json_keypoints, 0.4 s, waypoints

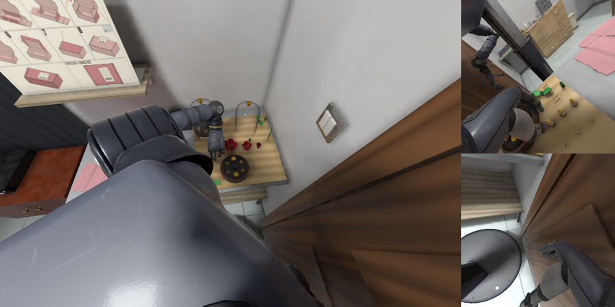R 153 -164 808, -43 0 -90, 89 15 -43, 96, tips 15 -12 123, 21 106 124, 4 106 125, -13 107 122, -28 104 102. L 264 392 873, -6 -7 -100, 65 76 -9, 19, tips 15 -30 124, 23 -63 126, 6 -64 125, -10 -40 66, -22 -39 59. Base. Head 51 60. Camera 92 51 1538, 31 38 -87, 77 -63 0
{"right": {"points": [204.5, -164.3, 916.3, 101.0, -172.3, 832.7, 204.6, -155.3, 783.4], "thumb": [14.9, -12.0, 123.1], "index": [21.1, 105.7, 124.2], "middle": [3.9, 106.3, 125.3], "ring": [-12.6, 106.7, 121.6], "little": [-28.2, 104.4, 102.2]}, "left": {"points": [271.6, 400.5, 992.7, 276.8, 406.9, 871.5, 251.8, 377.6, 875.0], "thumb": [14.7, -29.8, 124.5], "index": [23.3, -63.4, 125.7], "middle": [6.2, -63.6, 125.2], "ring": [-9.8, -40.3, 66.0], "little": [-21.5, -39.4, 59.5]}, "base": [0.0, 0.0, 0.000], "head": [0.885, 1.051]}

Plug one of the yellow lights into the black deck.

{"right": {"points": [204.5, -164.1, 916.5, 101.0, -172.1, 832.9, 204.6, -155.1, 783.5]}, "left": {"points": [271.8, 399.9, 957.0, 277.9, 407.2, 835.8, 252.3, 377.9, 839.0], "thumb": [14.7, -29.4, 124.7], "index": [23.3, -63.6, 125.7], "middle": [6.2, -63.8, 125.3], "ring": [-9.9, -40.2, 65.3], "little": [-20.8, -39.6, 59.1]}, "base": [0.0, 0.1, 0.000], "head": [0.883, 1.050]}
